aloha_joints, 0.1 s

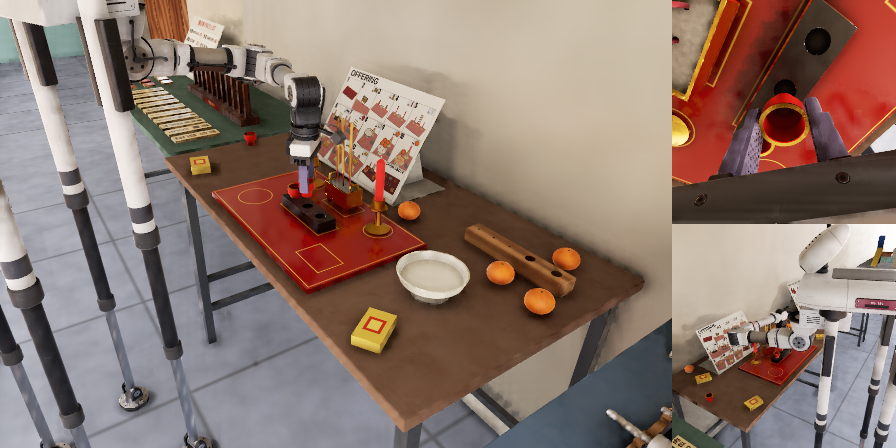R joints 4 80 93 118 100 93 -58, 428 -384 102, 0 1 -100, -90 -44 0, 39. Torso joints 682. Base. Camera -406 -1113 631, 69 53 -50, 61 -79 1
[0.076, 1.395, 1.619, 2.058, 1.747, 1.617, -1.018, 0.35, 0.682, 0.000, 0.000, 0.000]

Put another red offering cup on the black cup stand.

[0.076, 1.382, 1.643, 2.049, 1.774, 1.596, -1.014, 0.00, 0.682, 0.000, 0.000, 0.000]
